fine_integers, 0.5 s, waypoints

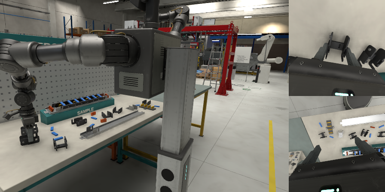R 326 -490 444, 0 0 -100, 0 100 0, 110. L 569 310 30, 0 0 -100, 91 -40 0, 57. Base. Camera -346 802 476, 45 -86 -23, -88 -47 4
32626,-49011,44376,3,-31413,-10,11000,56909,30997,2953,26317,17151,18,5693,0,0,0

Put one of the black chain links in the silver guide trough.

32603,-49002,44377,7,-31414,-8,11000,55618,29272,7397,26088,17488,30,4800,0,0,0
